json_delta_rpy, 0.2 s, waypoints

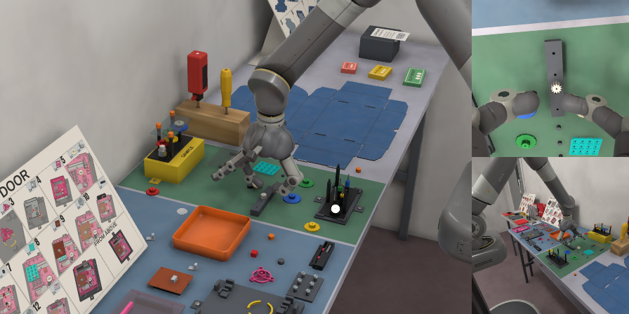R 583 -10 42, 1 -2 -100, 100 -6 1, 23, tips 0 -24 157, 30 122 160, 0 22 160, -30 122 159. Base. Camera -36 1360 1002, 39 -77 -50, -89 -46 1

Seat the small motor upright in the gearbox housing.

{"arm": {"position": {"x": -47.2, "y": 0.1, "z": 9.4}, "rotation": {"roll": -9.7, "pitch": -0.3, "yaw": 3.7}, "grip": 0.17, "thumb": {"thumb_x": 0.0, "thumb_y": -2.1, "thumb_z": 0.0}, "index": {"index_x": 0.0, "index_y": 4.7, "index_z": -3.7}, "middle": {"middle_x": 0.0, "middle_y": 1.3, "middle_z": 0.0}, "ring": {"ring_x": 0.0, "ring_y": 2.6, "ring_z": -2.5}}, "base": {"forward": -0.2, "left": -0.1, "turn_left": 0.0}}
